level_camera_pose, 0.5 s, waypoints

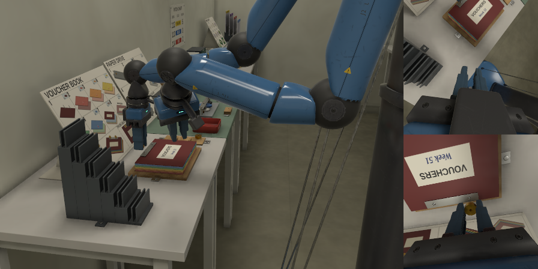R -192 459 1187, 0 100 0, -18 0 -98, 24. L -59 339 950, -2 85 53, 93 -18 31, 16. Base. Camera 533, 0 34 94, 100 0 0
R452615547500600500482500402024 L485585487498585553593482531016 B500500500

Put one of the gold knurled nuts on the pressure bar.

R455615546500600500482500402000
